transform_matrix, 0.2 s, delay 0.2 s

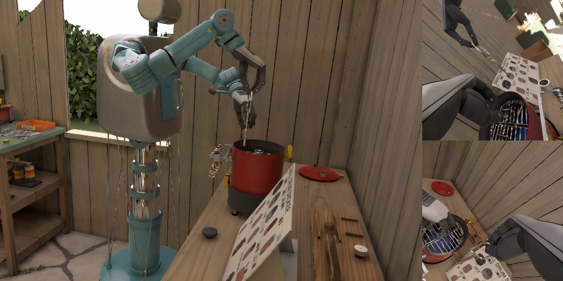R 517 -320 1269, 1 -3 -100, 95 30 0, 0, tips 15 43 123, 21 52 125, 4 52 124. L 490 -188 1126, 22 -22 -95, -63 71 -31, 21, tips 15 -29 125, 21 -64 125, 4 -65 125. Base. Camera 687 -1377 1401, -25 93 -27, 96 28 6
right matrix: -0.302 0.953 0.013 0.517 0.953 0.302 -0.033 -0.320 -0.036 0.003 -0.999 1.269; gripper: 0.000; thumb: 0.015 0.043 0.123; index: 0.021 0.052 0.125; middle: 0.004 0.052 0.124
left matrix: -0.742 -0.632 0.222 0.490 -0.670 0.709 -0.219 -0.188 -0.019 -0.311 -0.950 1.126; gripper: 0.021; thumb: 0.015 -0.029 0.125; index: 0.021 -0.064 0.125; middle: 0.004 -0.065 0.125
base: 0.000 0.000 0.000

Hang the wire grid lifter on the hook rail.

right matrix: -0.302 0.953 0.011 0.518 0.953 0.302 -0.034 -0.321 -0.036 0.000 -0.999 1.268; thumb: 0.016 0.047 0.122; index: 0.021 0.048 0.124; middle: 0.004 0.051 0.125
left matrix: -0.743 -0.632 0.221 0.490 -0.669 0.709 -0.220 -0.188 -0.017 -0.312 -0.950 1.126; thumb: 0.015 -0.029 0.124
base: 0.007 0.080 -0.163
